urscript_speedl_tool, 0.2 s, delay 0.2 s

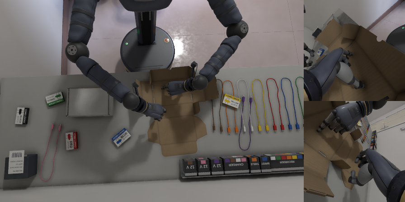R 28 890 49, 4 93 -37, 100 0 8, 16, tips 17 25 106, 17 68 108, 6 43 75, -10 40 66, -22 39 60. L 134 966 211, 1 100 -1, 100 -1 0, 72, tips 16 12 122, 15 -108 123, 7 -43 74, -10 -40 66, -21 -39 59. Base. Camera 1778, 1 99 14, 100 -1 0

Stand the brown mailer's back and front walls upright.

speedl(in_tool([0.026, -0.001, 0.075, 0.00, 0.00, 0.00]), a=5) # right
rq_move(242) # right
set_thumb([-0.002, 0.012, -0.007]) # right
set_index([0.002, -0.018, -0.010]) # right
set_middle([0.000, 0.000, -0.010]) # right
set_ring([0.000, 0.000, 0.000]) # right
set_little([0.002, 0.002, -0.005]) # right
speedl(in_tool([0.003, 0.000, 0.005, 0.00, 0.00, 0.00]), a=5) # left
rq_move(104) # left
set_thumb([0.000, 0.000, 0.000]) # left
set_index([0.000, 0.000, 0.000]) # left
set_middle([0.000, 0.000, 0.000]) # left
set_ring([0.000, 0.000, 0.000]) # left
set_little([0.000, 0.000, 0.000]) # left
set_base([0.000, 0.000, 0.00])
